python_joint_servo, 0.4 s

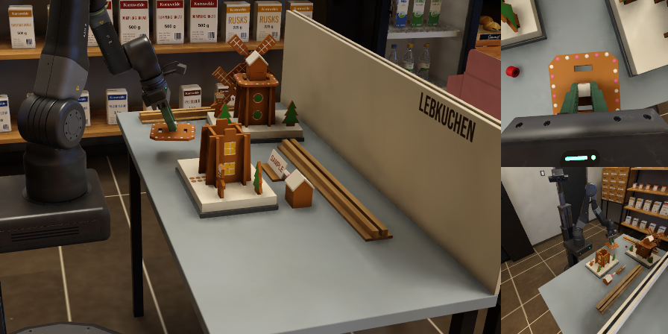R joints -50 27 121 -44 29 103, 395 208 96, 36 -10 -93, -26 -97 0, 19. Torso joints 426. Base. Camera -9 -1570 775, 31 86 -40, 95 -32 4
arm.servo_j([-0.871, 0.474, 2.110, -0.765, 0.513, 1.801])
arm.gripper.move(0.019)
torso.move(0.426)
base.move(0.000, 0.000, 0.000)

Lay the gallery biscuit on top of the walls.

arm.servo_j([-0.832, 0.351, 2.000, -0.540, 0.797, 1.783])
arm.gripper.move(0.017)
